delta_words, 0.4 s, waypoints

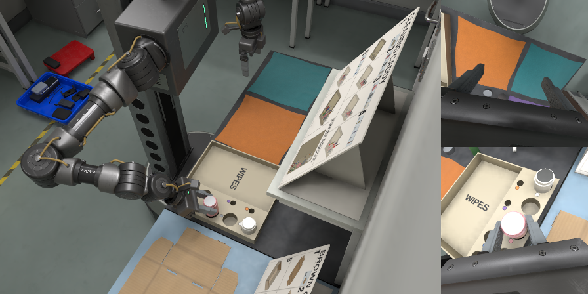R -124 1172 667, 67 73 14, 21 0 -98, 42. L 27 1039 1145, 0 100 0, 39 0 92, 110. Base. Camera 1253, -6 80 60, 100 8 0

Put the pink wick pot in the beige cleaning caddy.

R down 9 away 1 close 4
